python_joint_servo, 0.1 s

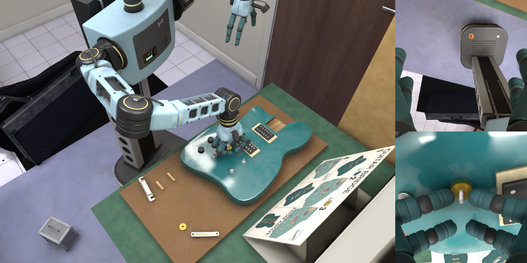R joints 99 29 -113 98 -100 74 -165, 510 -124 65, 21 -14 -97, 55 84 0, 11, tips 19 -13 109, 19 14 110, -19 12 109, -19 -12 109. L joints 141 61 -110 123 -57 98 -30, 350 217 300, 0 0 -100, 0 -100 0, 112, tips 19 66 131, 19 -66 131, -19 -66 131, -19 66 131. Torso joints 698. Base. Camera 765 -709 1016, -34 50 -80, 85 53 -3
right.servo_j([1.728, 0.509, -1.965, 1.717, -1.742, 1.295, -2.887])
right.gripper.move(0.011)
right.move_thumb(0.019, -0.013, 0.109)
right.move_index(0.019, 0.014, 0.110)
right.move_middle(-0.019, 0.012, 0.109)
right.move_ring(-0.019, -0.012, 0.109)
left.servo_j([2.453, 1.065, -1.921, 2.141, -0.993, 1.718, -0.525])
left.gripper.move(0.112)
left.move_thumb(0.019, 0.066, 0.131)
left.move_index(0.019, -0.066, 0.131)
left.move_middle(-0.019, -0.066, 0.131)
left.move_ring(-0.019, 0.066, 0.131)
torso.move(0.698)
base.move(0.000, 0.000, 0.000)

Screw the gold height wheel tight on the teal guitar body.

right.servo_j([1.723, 0.495, -1.962, 1.697, -1.730, 1.321, -2.794])
right.gripper.move(0.010)
right.move_thumb(0.019, -0.013, 0.108)
right.move_index(0.019, 0.013, 0.109)
right.move_middle(-0.019, 0.007, 0.109)
right.move_ring(-0.019, -0.008, 0.109)
left.servo_j([2.452, 1.064, -1.921, 2.140, -0.994, 1.718, -0.525])
